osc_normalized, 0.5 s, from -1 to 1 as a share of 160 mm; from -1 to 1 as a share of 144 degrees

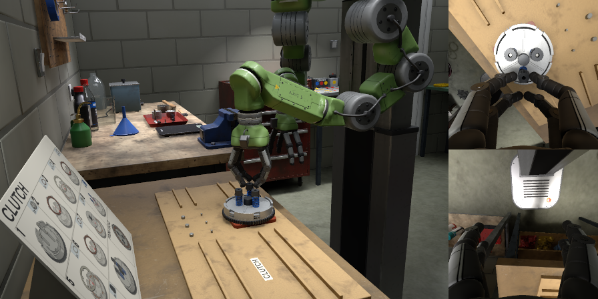R 149 -121 56, 0 0 -100, 0 100 0, 126, tips 18 -74 147, 18 74 147, -18 74 147, -18 -74 147. L 413 150 95, 0 0 -100, 79 -61 0, 19, tips 19 17 147, 18 -18 146, -18 -7 143, -18 9 144. Base. Camera 820 993 430, -36 -90 -26, -92 38 -4

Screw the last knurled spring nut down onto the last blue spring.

[0.000, 0.000, 0.000, 0.000, 0.000, 0.000, -1.00, 0.000, 0.000, 0.000, 0.000, 0.000, 0.000, 0.000, 0.000, 0.000, 0.000, 0.000, 0.000, 0.108, -0.005, 0.000, 0.001, 0.002, 0.399, 0.77, -0.006, -0.014, 0.002, 0.000, 0.022, 0.000, 0.000, -0.022, 0.020, 0.000, 0.015, 0.016, 0.000, 0.000, 0.000]
